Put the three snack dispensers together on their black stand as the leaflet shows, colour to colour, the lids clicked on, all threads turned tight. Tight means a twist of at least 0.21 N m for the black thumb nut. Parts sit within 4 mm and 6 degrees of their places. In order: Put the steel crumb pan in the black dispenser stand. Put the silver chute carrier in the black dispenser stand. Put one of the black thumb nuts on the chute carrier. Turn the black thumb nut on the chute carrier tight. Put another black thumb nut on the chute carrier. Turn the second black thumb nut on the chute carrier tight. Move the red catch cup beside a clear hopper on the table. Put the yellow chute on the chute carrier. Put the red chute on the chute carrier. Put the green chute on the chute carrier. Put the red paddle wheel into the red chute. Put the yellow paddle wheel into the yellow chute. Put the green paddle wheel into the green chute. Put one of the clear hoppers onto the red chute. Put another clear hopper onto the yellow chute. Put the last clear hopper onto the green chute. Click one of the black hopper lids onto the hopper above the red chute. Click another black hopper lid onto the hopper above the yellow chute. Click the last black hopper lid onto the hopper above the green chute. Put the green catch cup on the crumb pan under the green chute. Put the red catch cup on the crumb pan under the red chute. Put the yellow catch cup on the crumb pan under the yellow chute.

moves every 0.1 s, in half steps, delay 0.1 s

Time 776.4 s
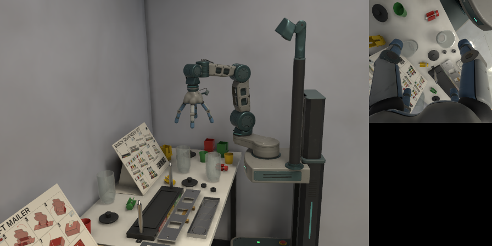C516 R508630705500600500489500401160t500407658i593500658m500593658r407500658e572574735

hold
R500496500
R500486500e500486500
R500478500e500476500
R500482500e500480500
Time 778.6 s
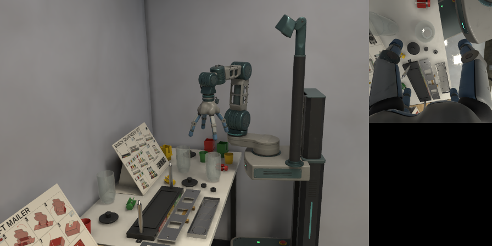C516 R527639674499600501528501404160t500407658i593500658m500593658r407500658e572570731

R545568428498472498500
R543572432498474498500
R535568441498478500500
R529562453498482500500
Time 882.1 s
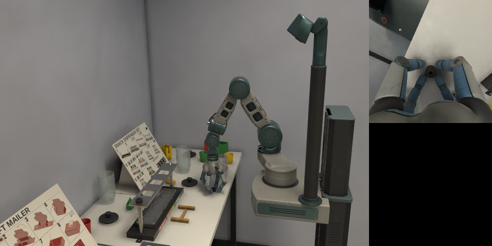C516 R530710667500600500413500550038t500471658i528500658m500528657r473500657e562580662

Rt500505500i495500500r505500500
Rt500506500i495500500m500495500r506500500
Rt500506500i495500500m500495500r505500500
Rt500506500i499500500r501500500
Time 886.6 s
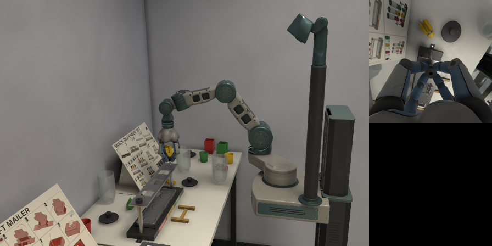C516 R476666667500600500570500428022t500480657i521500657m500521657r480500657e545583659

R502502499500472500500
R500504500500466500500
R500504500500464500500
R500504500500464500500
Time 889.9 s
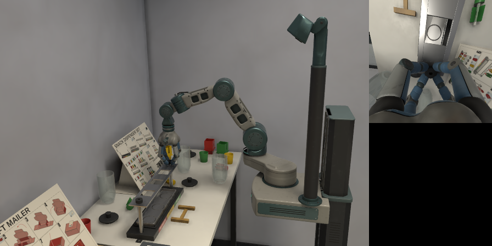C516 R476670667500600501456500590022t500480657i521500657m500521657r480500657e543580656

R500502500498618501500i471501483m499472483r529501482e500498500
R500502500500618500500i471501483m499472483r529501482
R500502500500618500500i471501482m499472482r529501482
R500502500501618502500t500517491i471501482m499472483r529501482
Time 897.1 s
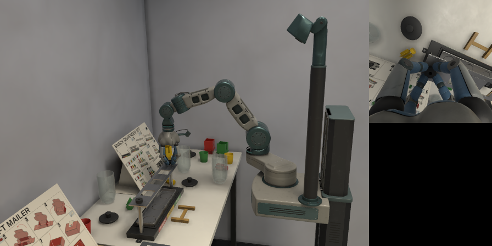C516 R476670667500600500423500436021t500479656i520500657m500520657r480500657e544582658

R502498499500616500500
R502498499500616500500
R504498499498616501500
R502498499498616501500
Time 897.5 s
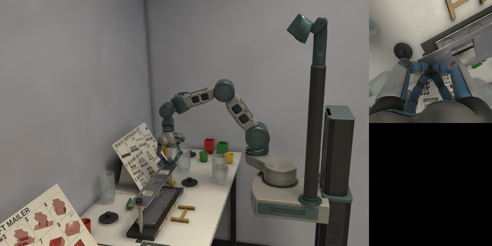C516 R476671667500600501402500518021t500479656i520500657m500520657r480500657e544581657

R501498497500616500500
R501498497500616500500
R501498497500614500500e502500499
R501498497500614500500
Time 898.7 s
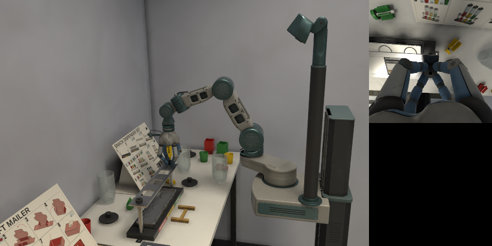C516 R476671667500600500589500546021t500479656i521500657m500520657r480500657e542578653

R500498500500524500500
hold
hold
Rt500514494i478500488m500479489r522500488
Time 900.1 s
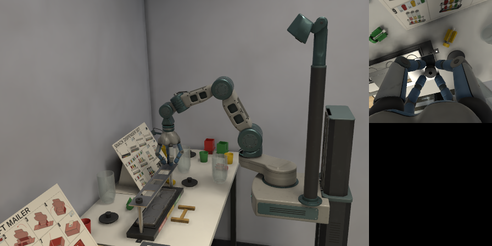C516 R476670667500600500595500532038t500472657i529500657m500528657r471500657e542578653

R503500501500390500500
R502500499500386500500
R499500498500384500500
R500500500500384500500
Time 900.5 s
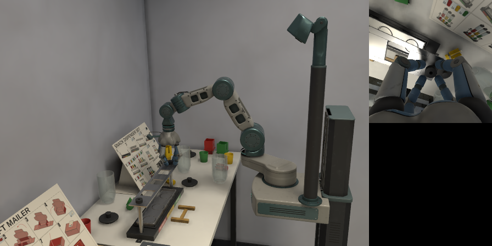C516 R476670667500600500539500592038t500472657i529500657m500528657r472500657e543579655

R500500500500384500500
R500498500500384500500e503508509
R500498500500386500500
R501500502500386500500
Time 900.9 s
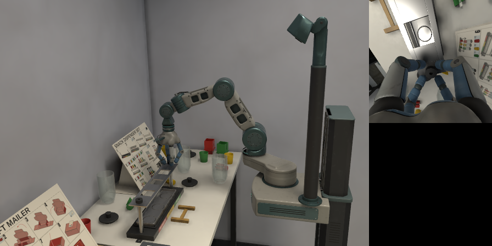C516 R476670667500600500465500594038t500472657i529500657m500528657r472500657e543580656

R500500500502384499500
R500500500502384499500
R500500500500386500500
R500500500499384498500
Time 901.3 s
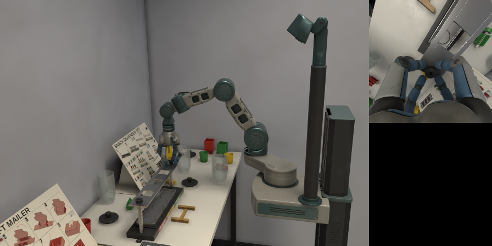C516 R476670667500600500406499535038t500472657i529500657m500528657r472500657e544581657

R500500500502384499500e502510506
R500500500500386500500
R500498500500386500500
R500500500500384500500
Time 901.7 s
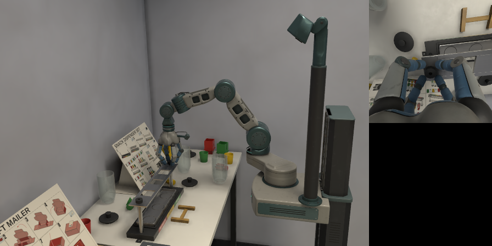C516 R476670667500600500418500442038t500472657i529500657m500528657r472500657e544582658

R500500500500384500500
R500500500502386499500
R499500498502386499500
R499500498500384500500
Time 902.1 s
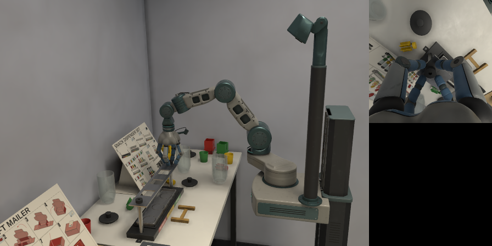C516 R476670667500600500491500400038t500472657i529500657m500528657r472500657e544583658

R501500502500384500500e504508505
R501500502500384500500
R500500500500384500500
R499498498500394500500
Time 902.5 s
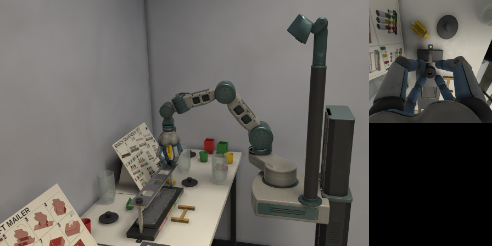C516 R476670667500600500570500429038t500472657i529500657m500528657r472500657e545584659

R500500500500434500500
R500500500500476500500
hold
hold
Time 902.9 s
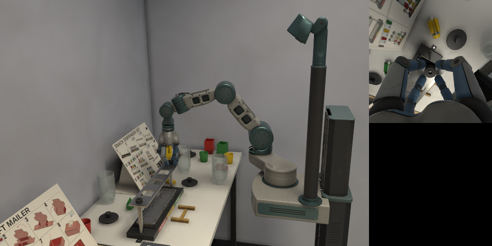C516 R476670667500600500588500453038t500472657i529500657m500528657r472500657e545585659

Rt500505500i495500500m500496500r505500500
hold
Rt500505500i495500500m500496500
Rt500505500i495500500m500495500r505500500
Rt500505500i495500500r505500500
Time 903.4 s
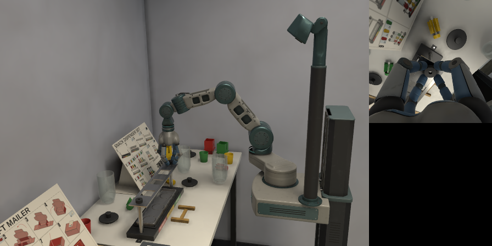C516 R476670667500600500588500452028t500477658i523500657m500524657r477500657e545584659

Rt500500499i495500500m500495500
Rt500502499i499500499m500499500r501500500
Rt500509496i488500494m500489495r511500494
Rt500517492i477500487m500479488r522500487
Rt500522489i470500482m500471483r530500482
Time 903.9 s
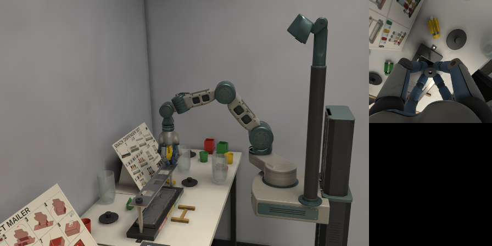C516 R476670667500600500588500452024t500478658i522500658m500521658r478500658e545584659

R502498499500506500500m500472483r528500483
R502498499500546500500t500518491i474500485m500476486r525500486
R502498499500592500500t500515493i478500488m500480489r521500489
R502498499500612500500t500517492i475500487m500477487r524500487e503500501
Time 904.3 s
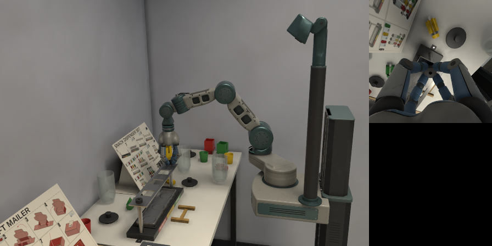C516 R476670667500600500581500441022t500479657i521500657m500520657r480500657e545584659

R502498499500616500500t500519490i473500484m500474485r527500484
R502498499500618500500t500520490i471500483m500473484r528500484
R502498499500618500500r528500483
R502498499500616500500
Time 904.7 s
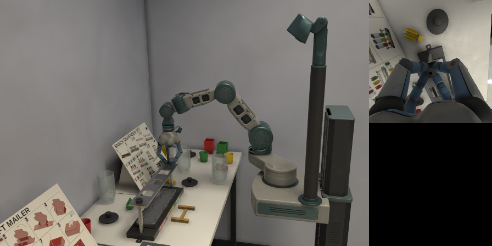C516 R476670667500600500509500400022t500479657i520500657m500520657r480500657e545584659

R502498499500616500500
R502498499500616500500
R502498499500616500500
R502498499500616500500e500500500
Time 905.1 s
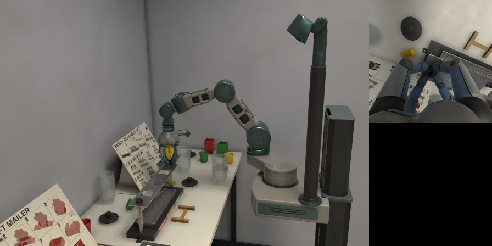C516 R476670667500600501423500437022t500480657i520500657m500520657r480500657e544582657

R502498499498616501500
R502498499498616501500
R502498499500616500500
R502498499500616500500
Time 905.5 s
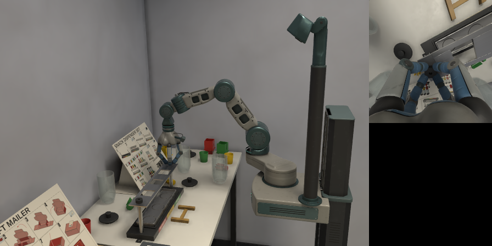C516 R476671667500600500400500507022t500480657i520500657m500520657r480500657e544582658

R502498499500616500500
R502498499500614500500
R501498497500614500500
R501498497501616502500e501498497
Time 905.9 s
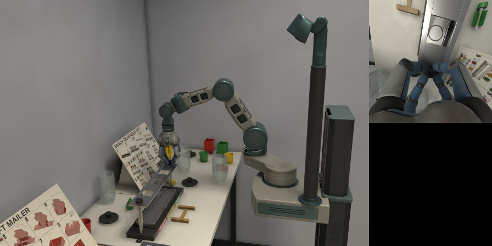C516 R476671667500600500440500580022t500480657i520500657m500520657r480500657e543580656

R502498499501616502500
R502498499498616501500
R502498499498616501500
R502498499500614500500
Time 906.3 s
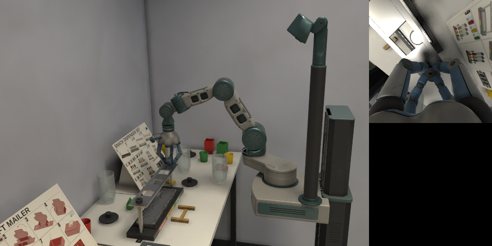C516 R476671667500600500523500597022t500480657i521500657m500520657r480500657e543580656

R501498497502614499500
R501498497500616500500
R502498499500608500500
R502498499500568500500e502500499
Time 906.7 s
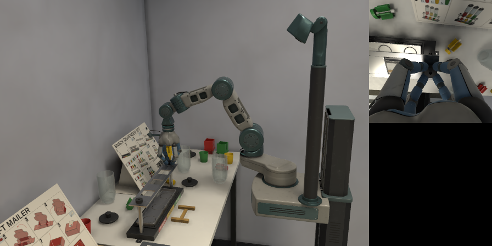C516 R476671667500600500593500537022t500479657i521500657m500520657r480500657e542578653

hold
R502498499500504500500
hold
hold
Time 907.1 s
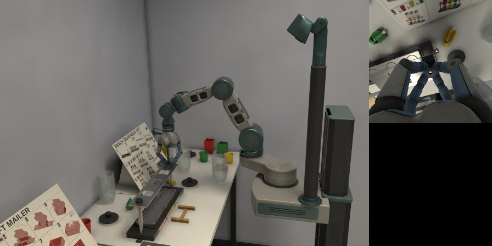C516 R476671667500600500599500517022t500480657i521500657m500520657r480500657e542578653

Rt500515493i478499488m500479488r521499488
Rt500505498i492500497m500493497r508500497
Rt500499500i501500500m500501500r499500500
Rt500497500i503500500m500503500r497500500
Rt500495500i505500500m500505500r495500500
Rt500494500i506500500m500507500r493500500
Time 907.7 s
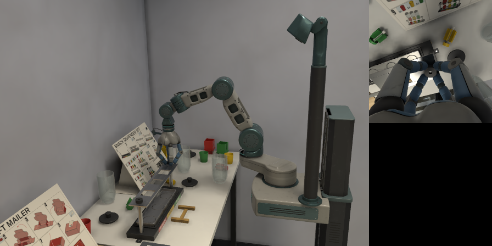C516 R476670667500600500598500517029t500476658i524500658m500523657r477500657e542578653

Rm500505500r495500500
hold
R500500500500492500500
R500500500500452500500
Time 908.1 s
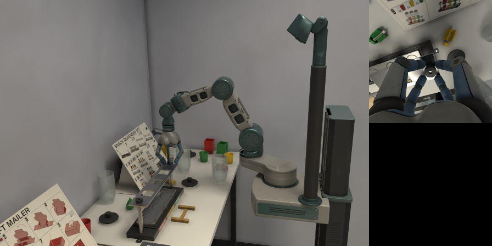C516 R476670667500600500598500520038t500471658i529500658m500528657r472500657e542578653

R500500500500408500500
R500500500500388500500
R500500500500384500500
R498500501500384500500
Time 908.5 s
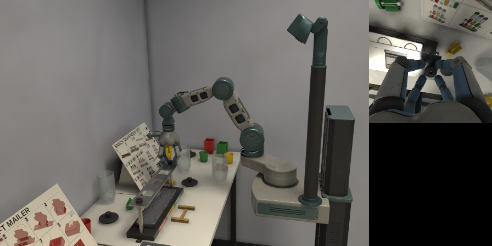C516 R476670667500600500566500575038t500471658i529500658m500528657r472500657e542579654

R500500500500384500500
R500498500500384500500
R500498500500384500500e506508511
R500500500500386500500
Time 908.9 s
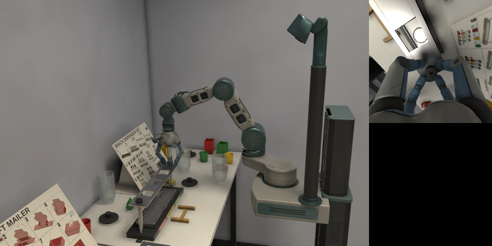C516 R476670667500600500474500597038t500471658i529500658m500528657r472500657e543580656

R501502502500386500500
R500500500500384500500
R499500498500384500500
R500498500500384500500
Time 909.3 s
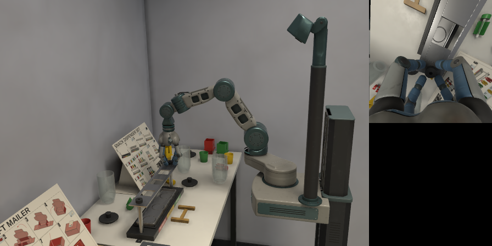C516 R476670667500600500415500553038t500471658i529500658m500528657r472500657e544581657

R500500500502384499500
R500500500502384499500
R500500500500386500500e503510508
R500498500499386498500
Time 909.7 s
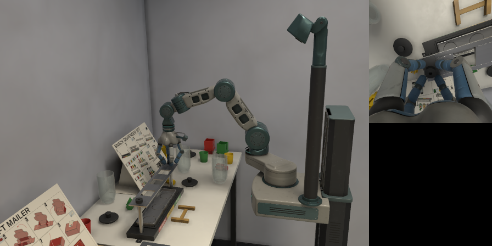C516 R476670667500600500405500470038t500471658i529500658m500528657r472500657e544581657

R501500502502384499500
R499500498500384500500
R499500498500384500500
R501500502500384500500
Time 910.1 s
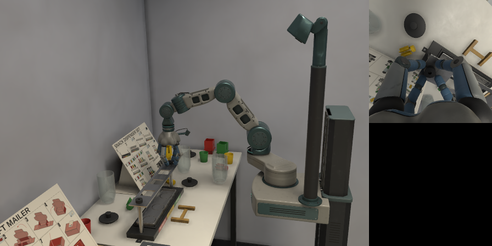C516 R476670667500600500461500408038t500471658i529500658m500528657r472500657e544583658

R500500500502384499500
R500500500502386499500
R499500498500386500500e501508504
R500500500500384500500
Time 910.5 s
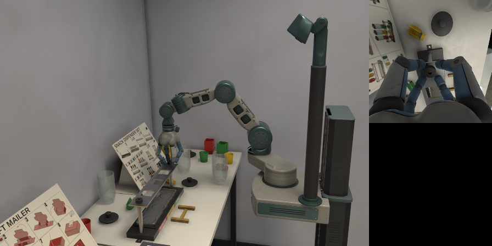C516 R476670667500600500554500416038t500471658i529500658m500528657r472500657e545584659

R501498502500392500500
R500500500500432500500
hold
R502500499500496500500
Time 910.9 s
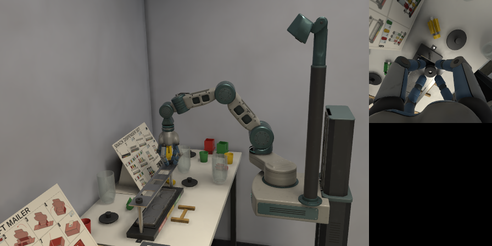C516 R476670667500600500589500454038t500471658i529500658m500528657r472500657e545585659

hold
hold
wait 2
Rt500506500i494500500m500496501r504500501
hold
